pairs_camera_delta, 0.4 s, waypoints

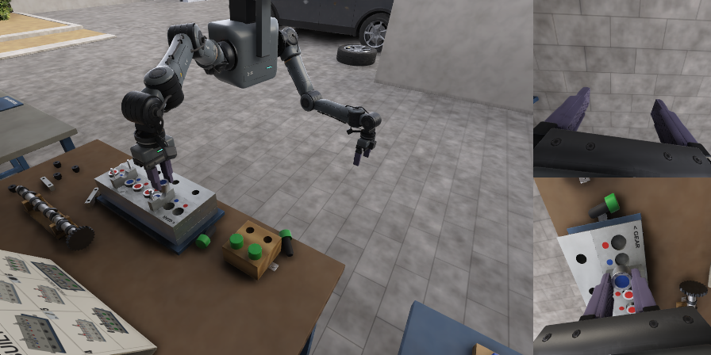R -281 10 767, -2 79 61, -56 50 -66, 29. L 478 -95 1432, -1 79 61, 67 -45 59, 94. Base. Camera 1526, 1 -79 -61

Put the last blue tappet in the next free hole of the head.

R: position x=+2 y=+41 z=+28 rotation rx=-0.2 ry=+0.2 rz=-0.1 grip=-29 | L: position x=-1 y=+0 z=+0 rotation rx=+0.0 ry=+0.0 rz=+0.0 | base forward=+0 left=+0 turn_left=+0.0
